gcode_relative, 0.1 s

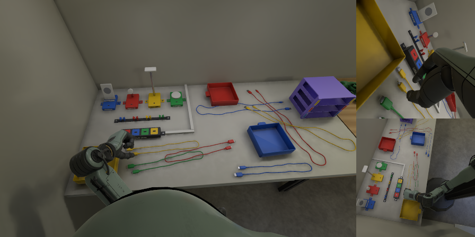R 497 75 56, 0 -45 -90, 100 -7 4, 11, tips 20 35 149, 21 77 150, 8 52 90, -13 48 80. Base. Head -17 51. Camera 102 -22 720, 60 -18 -78, -29 -96 0

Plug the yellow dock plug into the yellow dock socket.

G91 G1 X-0.6 Y-0.8 Z-3.9 A-3.8 B-0.2 C-1.4 S10.8
